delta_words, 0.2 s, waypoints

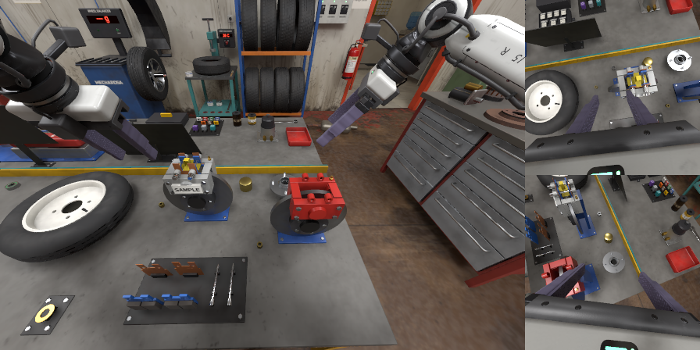R 183 236 441, -44 87 22, 46 0 89, 128. L -291 237 326, 0 91 42, 100 0 0, 65. Base. Head 0 43. Camera 1366, 0 68 73, 100 0 0

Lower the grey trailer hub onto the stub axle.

R down 1 tipaway 0 close 40 L right 0 tipaway 0 close 39
